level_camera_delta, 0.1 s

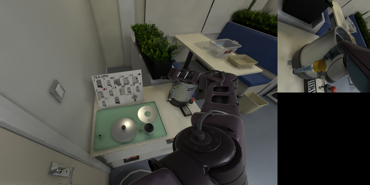R 272 561 570, 15 99 -9, 48 0 88, 13, tips 7 21 104, 13 56 105, 5 38 53, -8 35 48, -18 35 43. Base. Head -37 48. Camera 809, 0 74 67, 100 0 0

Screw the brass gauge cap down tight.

R499499501500511500487t512534484i507468484m500500500r500501500l500500500 B500500500 E501500
